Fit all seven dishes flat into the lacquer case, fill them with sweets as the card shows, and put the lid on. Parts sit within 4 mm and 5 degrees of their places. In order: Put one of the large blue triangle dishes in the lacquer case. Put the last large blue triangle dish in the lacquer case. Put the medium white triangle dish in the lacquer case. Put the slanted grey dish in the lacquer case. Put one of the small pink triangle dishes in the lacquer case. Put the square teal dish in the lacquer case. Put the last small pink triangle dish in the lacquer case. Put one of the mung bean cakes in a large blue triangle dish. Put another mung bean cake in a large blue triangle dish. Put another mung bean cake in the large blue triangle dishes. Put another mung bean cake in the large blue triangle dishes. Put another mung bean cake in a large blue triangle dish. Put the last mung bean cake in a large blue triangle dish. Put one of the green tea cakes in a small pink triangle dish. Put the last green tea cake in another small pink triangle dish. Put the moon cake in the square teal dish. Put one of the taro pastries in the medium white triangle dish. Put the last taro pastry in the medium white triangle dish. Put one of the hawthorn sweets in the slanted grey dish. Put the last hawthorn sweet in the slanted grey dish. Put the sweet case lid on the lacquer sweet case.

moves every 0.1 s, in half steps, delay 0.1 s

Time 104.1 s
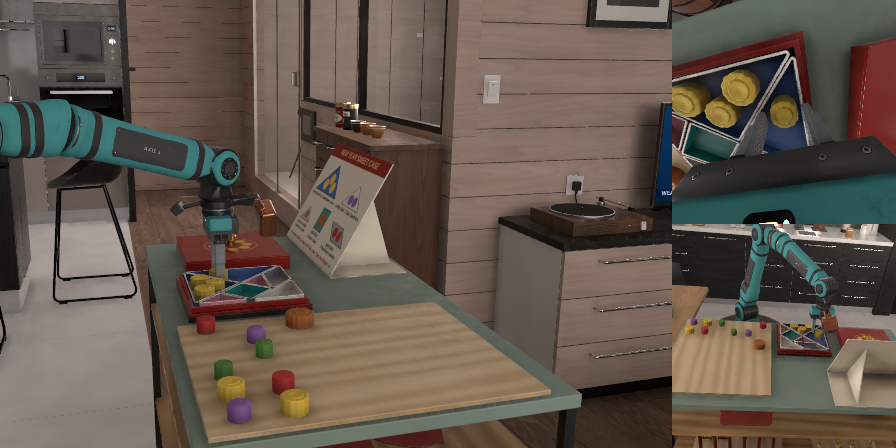C513 R441619638500600500469500595048

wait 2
R498482499
R499466494
R503446468
R510438434
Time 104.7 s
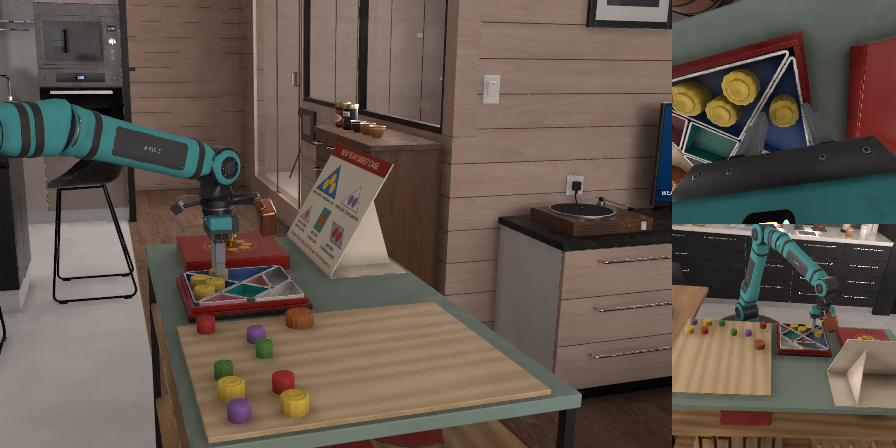C513 R441616637500600500469500595048

R519446391
R526462359
R530480340
R532490331
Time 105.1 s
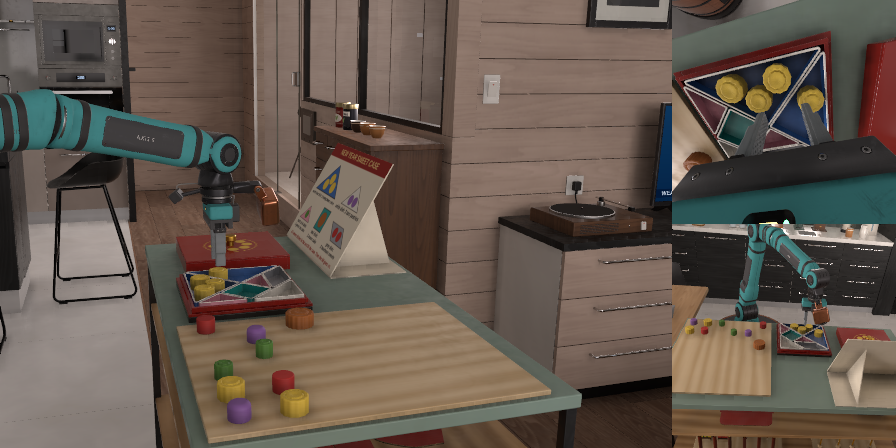C513 R444608621500600501470499595048

R531494328
R531496328
R531498328
R532498327
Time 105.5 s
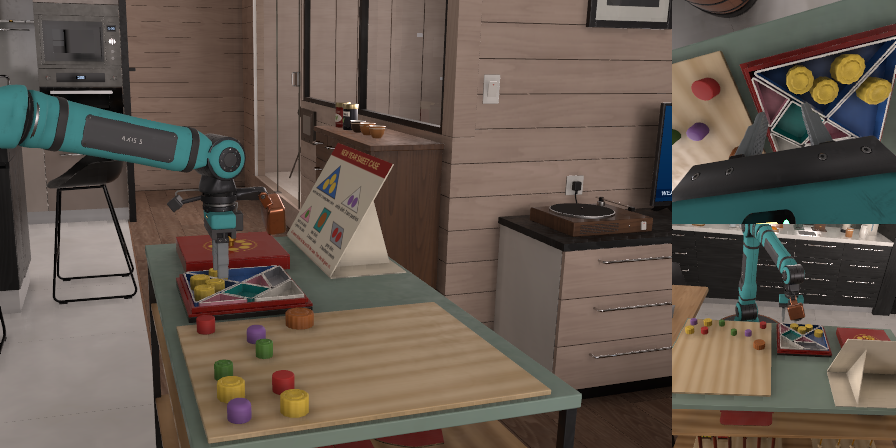C513 R449608594500600501470499595048

R531498326
R531498326
R532498327
R532498327
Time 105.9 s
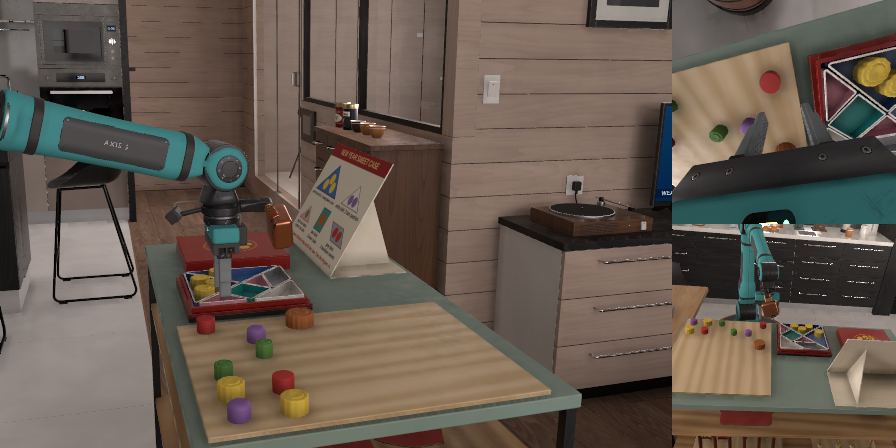C513 R454608566500600501470499595048

R532498327
R532498327
R532498327
R532500327
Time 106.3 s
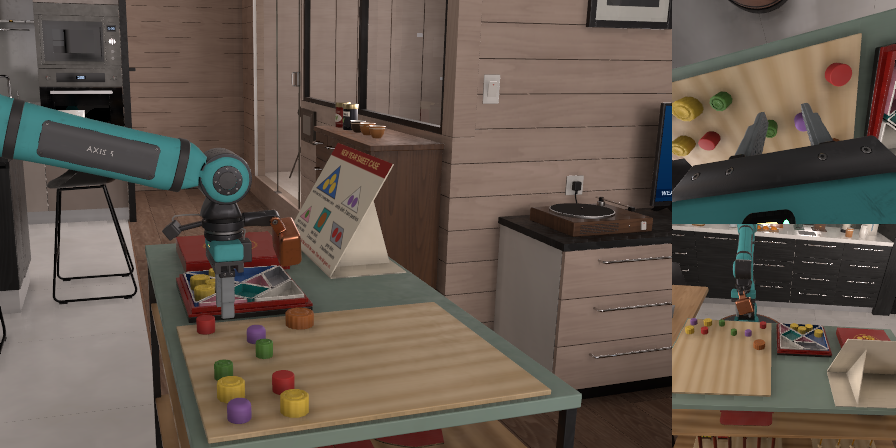C513 R460608539500600501470499595048

R532504331
R529508342
R523514367
R519520398
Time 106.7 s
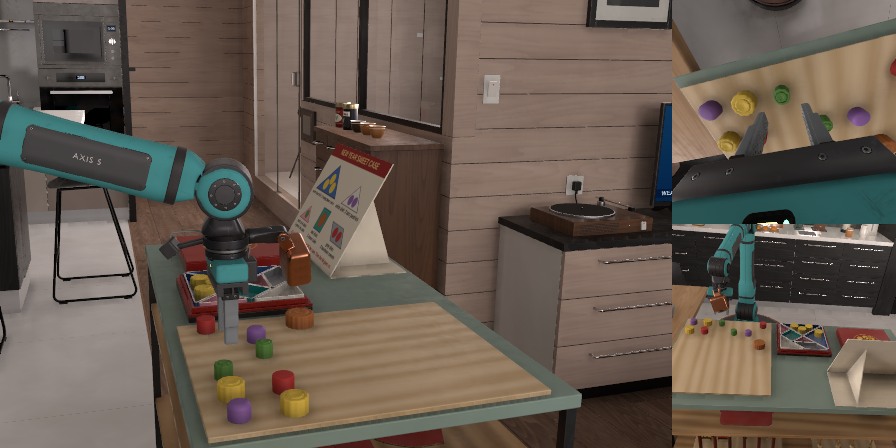C513 R465609513500600501470499595048

R512522435
R507520463
R502514484
hold
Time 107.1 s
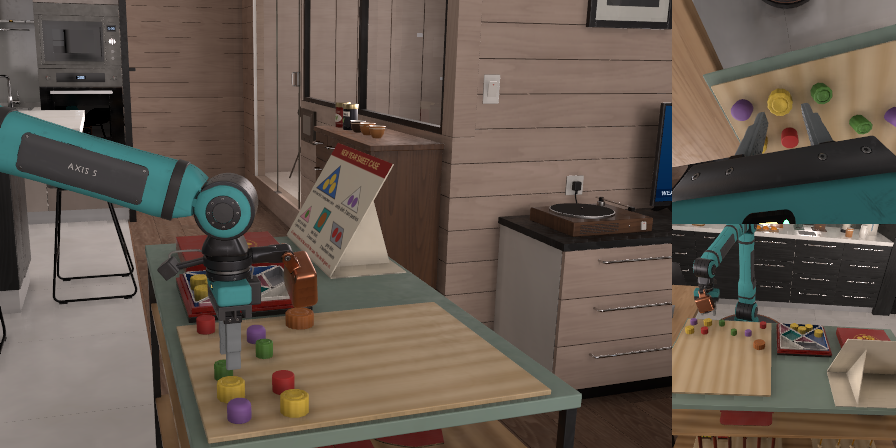C513 R467612502500600501470499595048

hold
R500498500
hold
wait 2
R497506500
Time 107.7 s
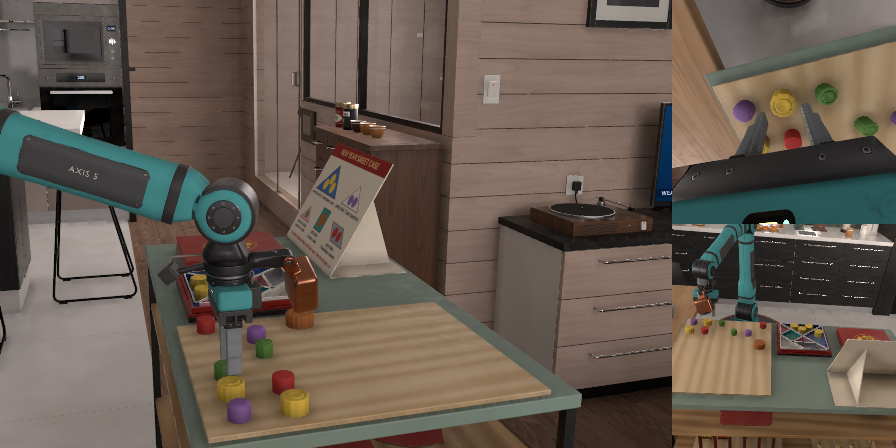C513 R467613502500600500470500595048

R497516500
R497528500
R497534500
R497530500
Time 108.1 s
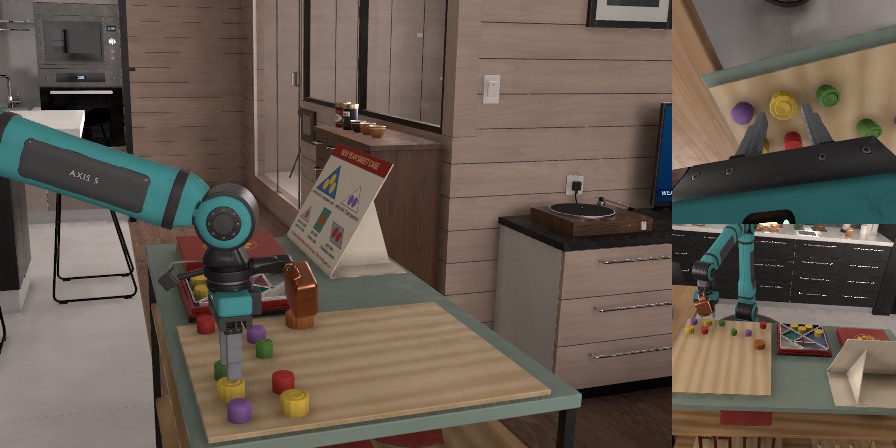C513 R467617502500600500470500595048

R498522499500500500497
R500514500
R498510499500500500497
R497506500
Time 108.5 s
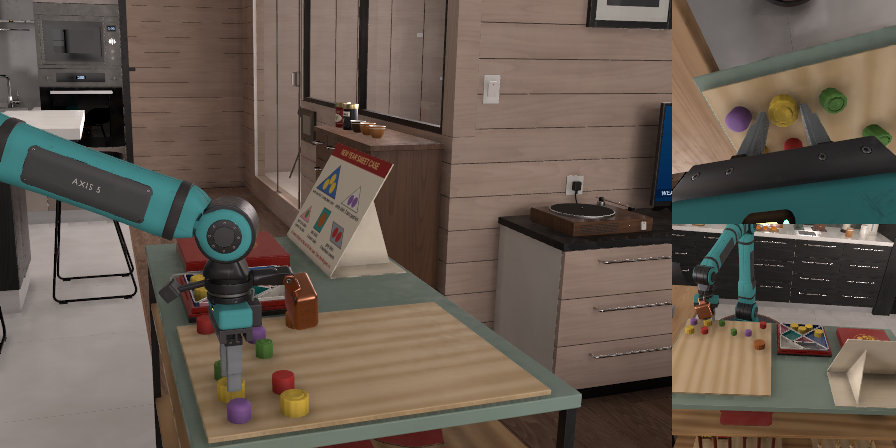C513 R467620502500600500470500595042

R497504500500500500497
hold
hold
R498500499500500500497
hold
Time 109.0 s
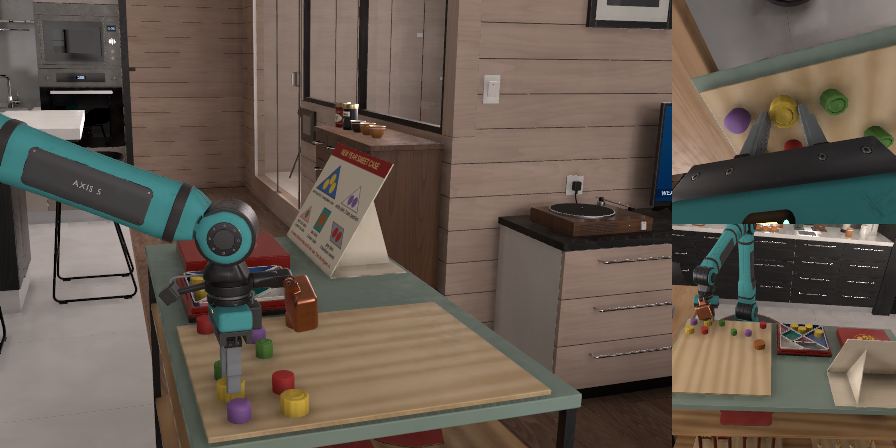C513 R467621502500600500469500595038

hold
R500500500500500500497
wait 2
R497484500
R498466503500500500497
R496438519
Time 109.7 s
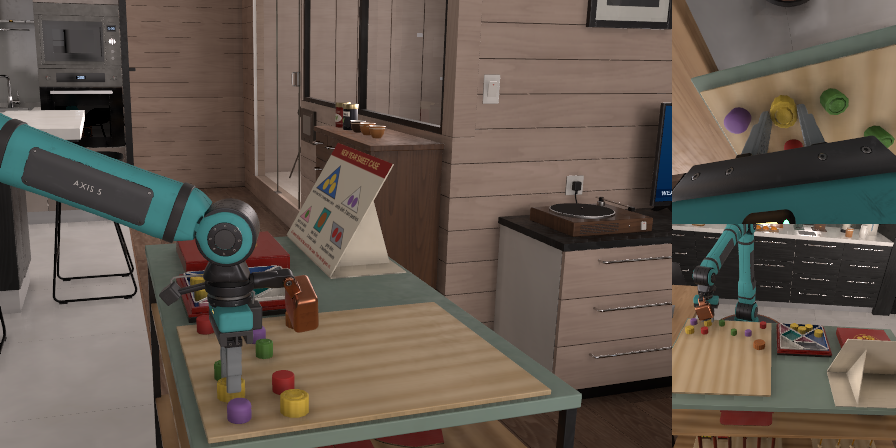C513 R467620502500600500470500595036

R491420543
R489424585
R484440623
R480466653
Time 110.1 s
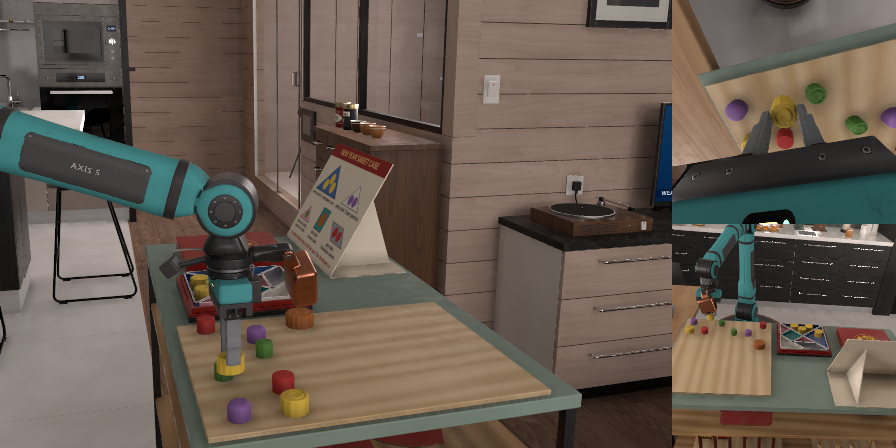C513 R466610507500600500470500595035

R478482666
R477492670
R477496670
R477500670
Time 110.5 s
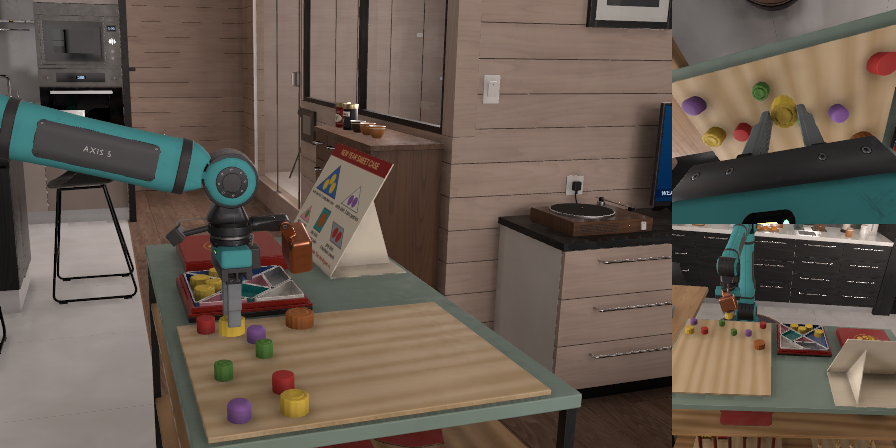C513 R463606535500600499469500595035

R477500670
R477498670
R477498670
R477498670
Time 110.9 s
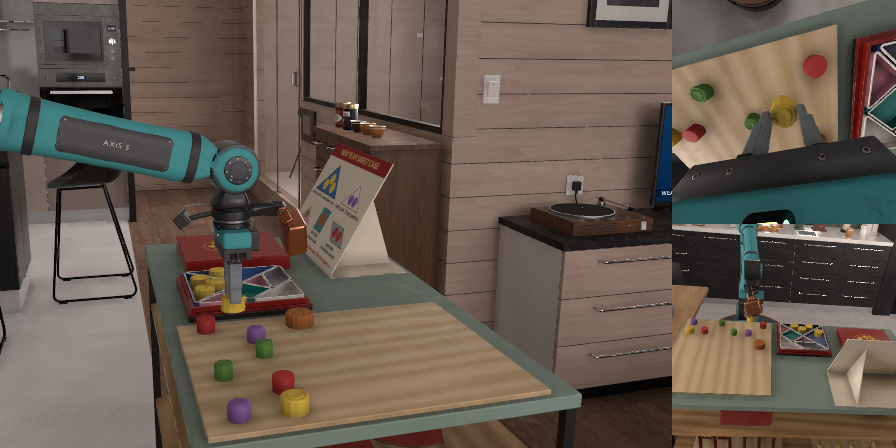C513 R460606563500600499469501595035

R477500670
R477500670
R477500670
R477498670
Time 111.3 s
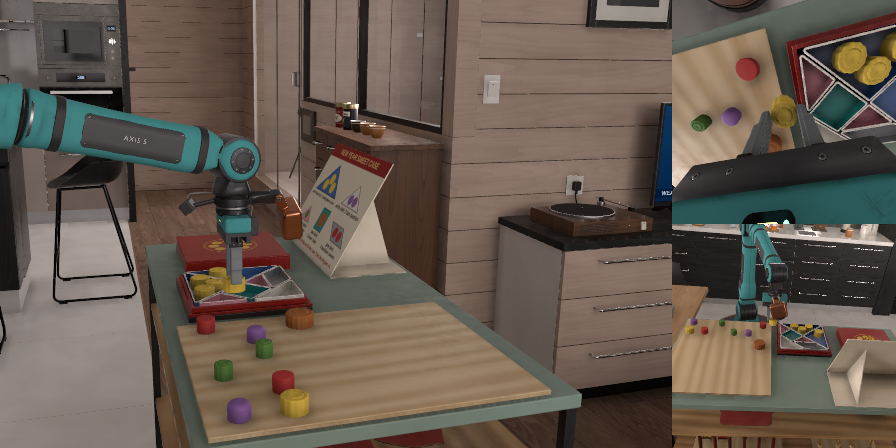C513 R457606586500600499469501595035

R478498669
R479502664
R479504654
R482510629
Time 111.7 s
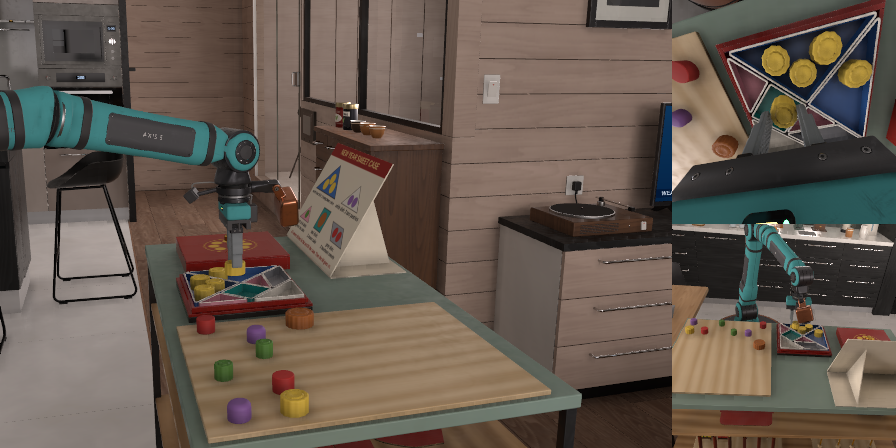C513 R453606617500600499469501595035

R485512600
R491514565
R495514535
hold
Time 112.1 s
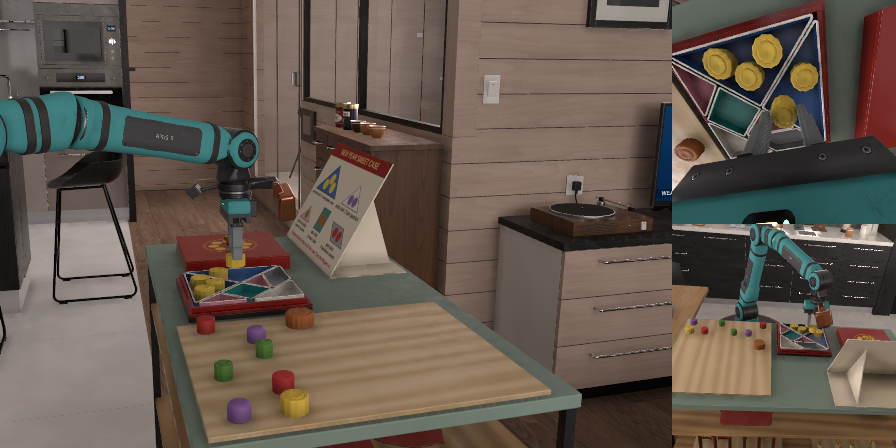C513 R451608633500600500469500595035

hold
R500498500
hold
hold
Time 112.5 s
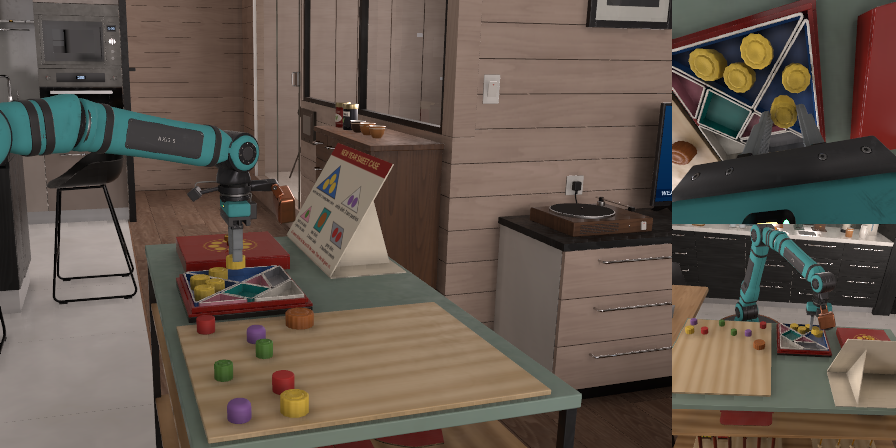C513 R451609634500600500469500595035

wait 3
R498496496
hold
hold
R498508499
R498522499
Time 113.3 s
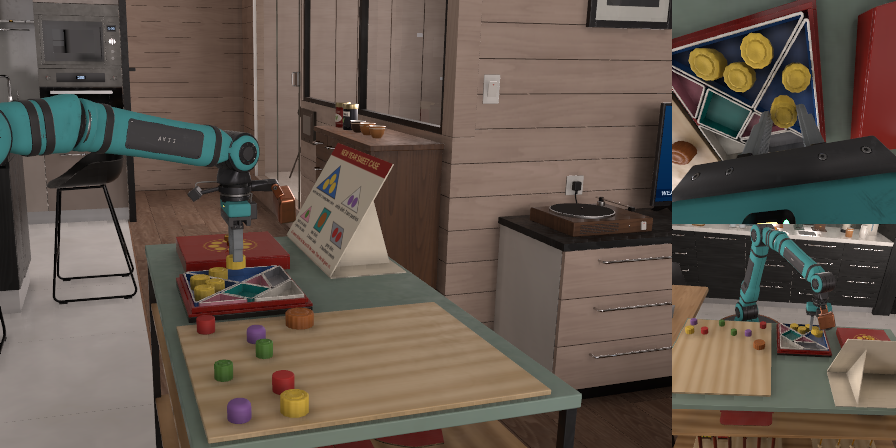C513 R451609634500600500469500595035

R498536499
R500542497
R500536497
R500528497500500500513
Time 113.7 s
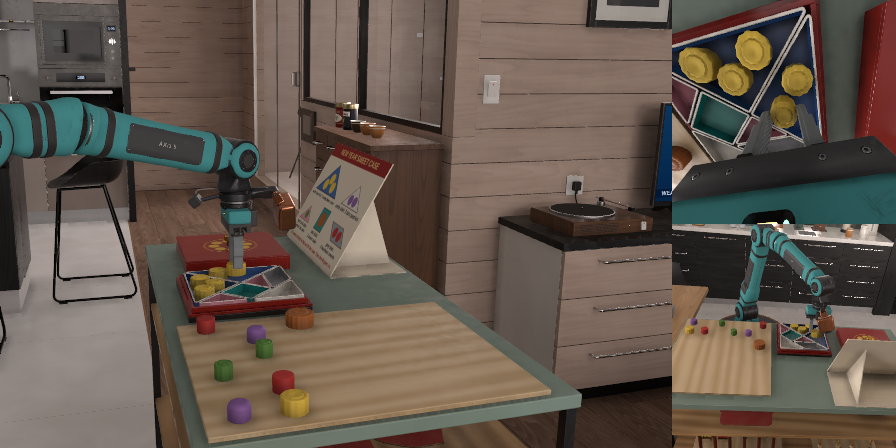C513 R451615634500600500469500595035

R498516499
hold
hold
hold
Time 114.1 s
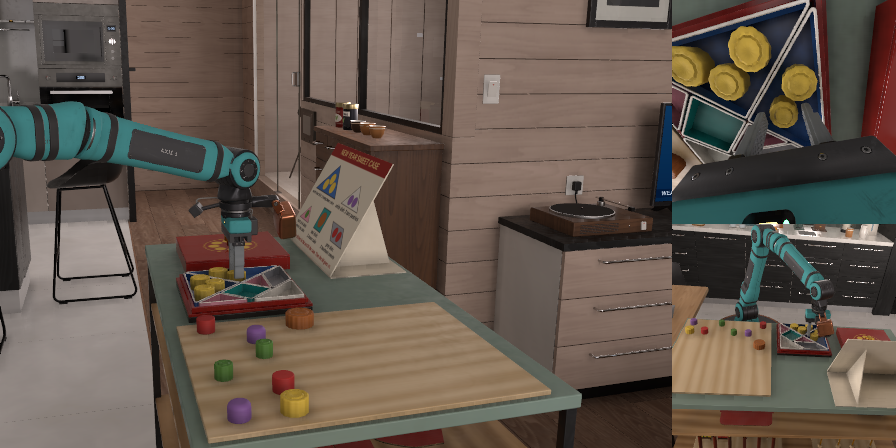C513 R451618634499600500469500595048

hold
R497482498
R500466493
R506446470
R516438440
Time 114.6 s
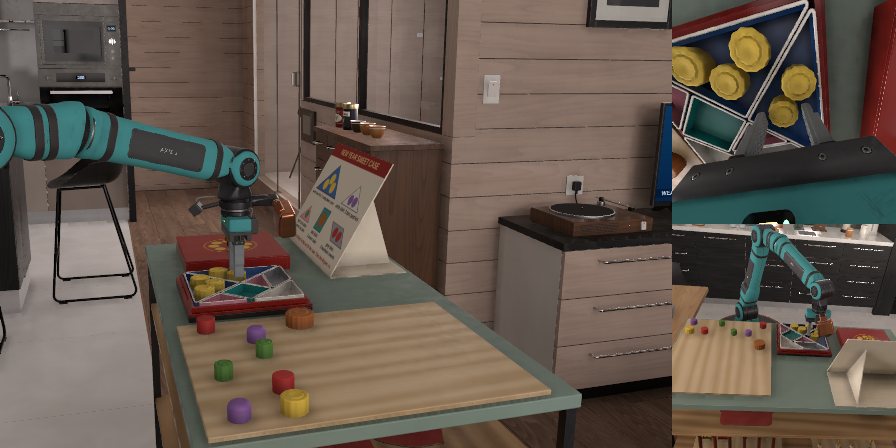C513 R451616634500600500469500595048

R526446398
R533462367
R541480345
R544490338
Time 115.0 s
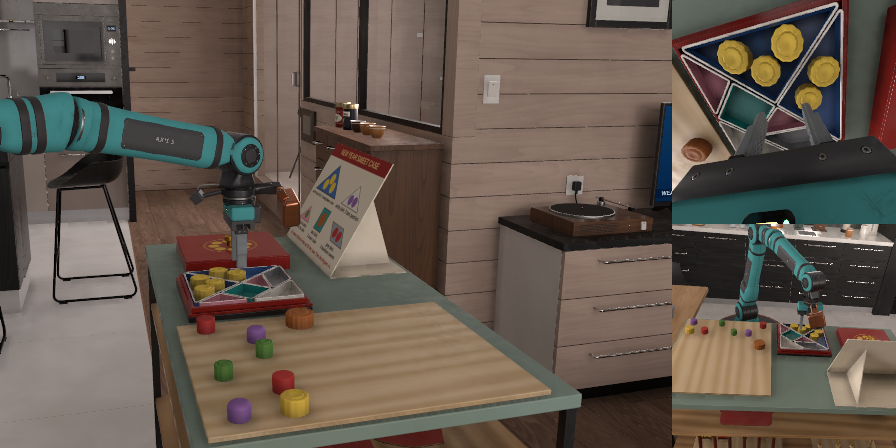C513 R456608618499600500470499595048

R544494335
R544496335
R545498333
R545498333
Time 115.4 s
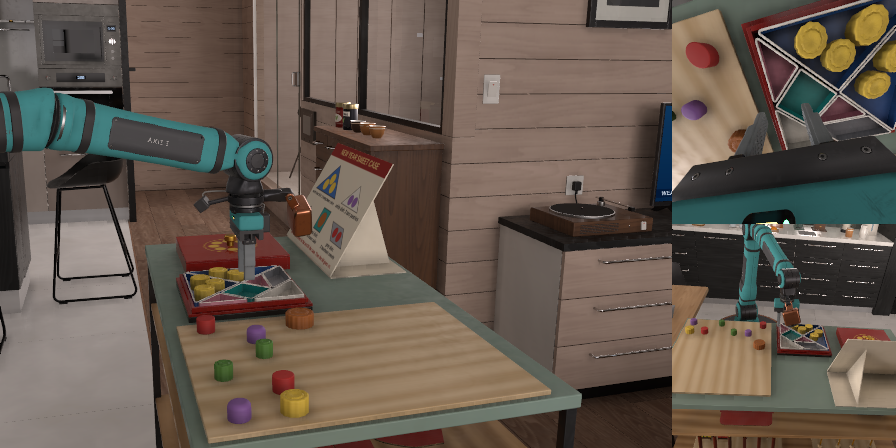C513 R462608596499600501470499595048

R545498333
R545498333
R545498333
R545498333
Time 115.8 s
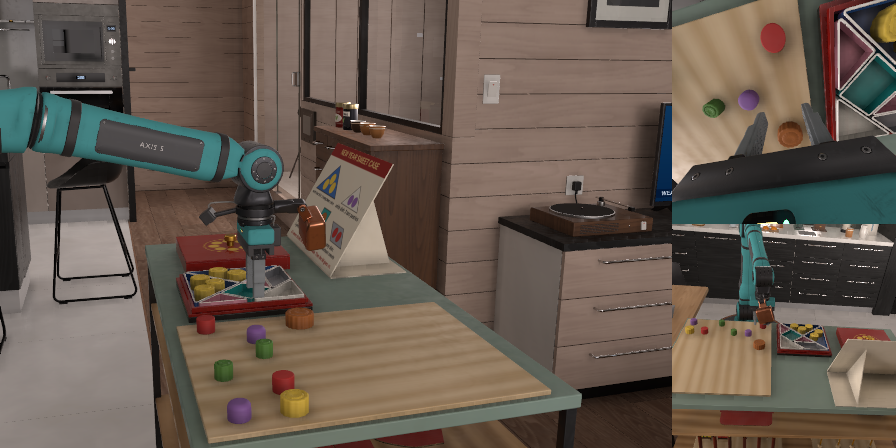C513 R470608566499600501470499595048

R545498333
R547498334
R547498334
R547498334
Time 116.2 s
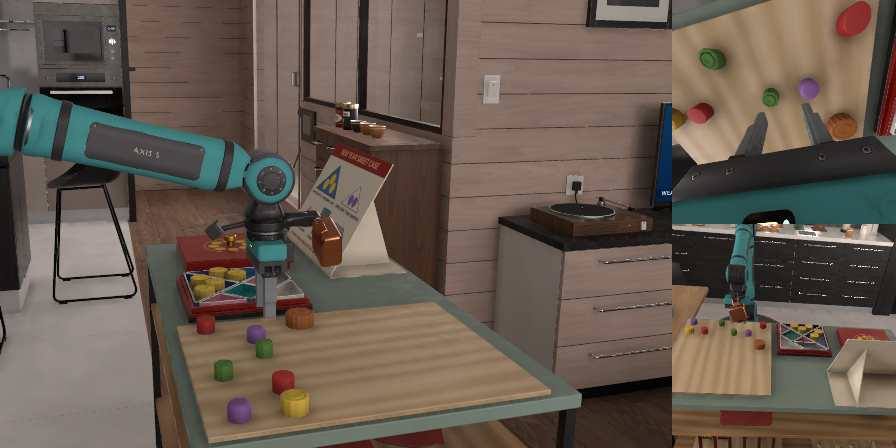C513 R478608540499600501470499595048

R545498333
R544498335
R543502339
R541508350
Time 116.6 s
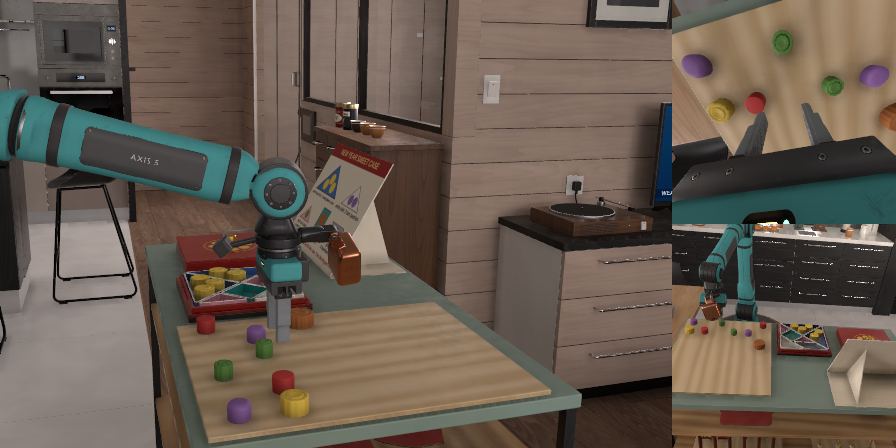C513 R485608513499600501470499595048

R535516375
R527520404
R517522438
R509520467
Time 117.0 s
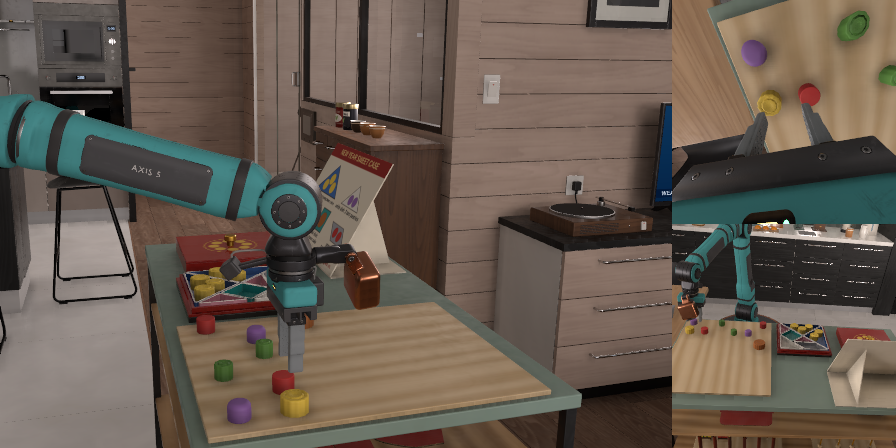C513 R490610494499600501470499595048

R504512488498500499500
hold
R498500499
hold
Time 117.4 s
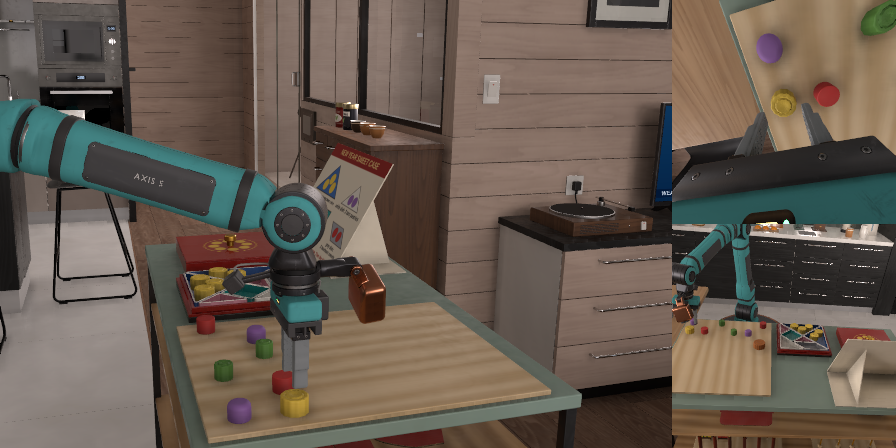C513 R491613491500600500470500595048

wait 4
R498498503
hold
hold
hold
